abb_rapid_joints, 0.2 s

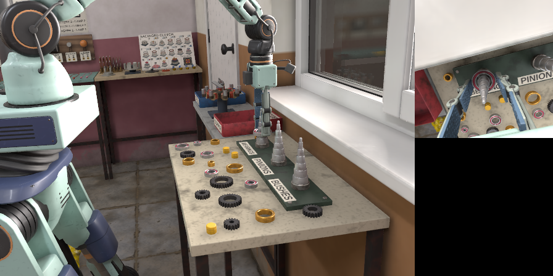R joints -31 54 -1 81 1 45 20, 534 292 876, -1 0 -100, 16 -99 0, 54. Torso joints 420. Base. Camera 386 -831 1206, -1 95 -30, 100 -1 -6
MoveAbsJ [-30.5,54.1,-0.8,80.8,1.0,45.5,20.0], vmax, fine, tool0;
g_MoveTo 53.7;
Set_torso [420.0];
Set_base [0.0,0.0,0.0];

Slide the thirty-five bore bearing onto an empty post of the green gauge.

MoveAbsJ [-30.5,54.4,-0.8,80.9,1.0,44.8,20.0], vmax, fine, tool0;
g_MoveTo 41.4;
Set_base [-0.2,-0.2,0.0];
